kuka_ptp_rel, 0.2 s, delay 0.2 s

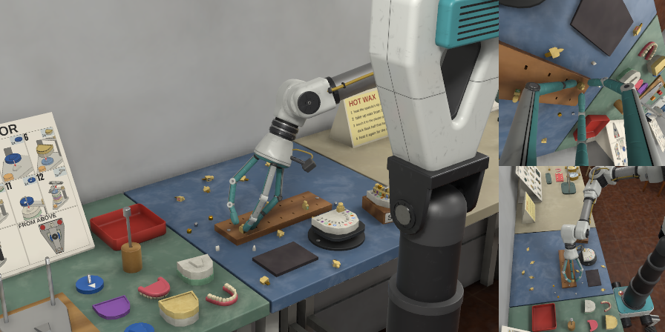R joints 60 36 -95 102 76 -47 -29, 497 16 35, -3 49 -87, -3 87 49, 27, tips 0 -19 198, 18 10 199, -18 10 199. Torso joints 516. Base. Camera -753 879 869, 74 -52 -42, -58 -82 -1

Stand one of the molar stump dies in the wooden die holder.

PTP_REL {A1 2.24, A2 -4.37, A3 -2.30, A4 -0.83, A5 -2.53, A6 -6.94, A7 5.54}
GRIP(37.2)
